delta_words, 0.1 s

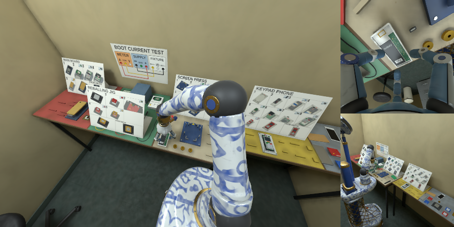R -37 672 370, -2 100 0, 21 1 -98, 60, tips 0 -38 140, 33 19 139, -33 19 140. Base. Camera 727, 0 77 64, 100 0 0

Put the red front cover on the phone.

R left 1 away 18 cw 3 close 1t500500500i500500500m500500500 B500500500
